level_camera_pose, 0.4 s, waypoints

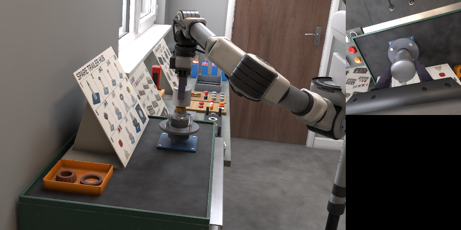R 56 392 1356, 0 100 0, -11 0 -99, 56. Base. Camera 567, 2 33 95, 100 -7 0
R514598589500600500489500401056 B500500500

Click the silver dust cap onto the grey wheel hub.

R514608589500600500489500401047
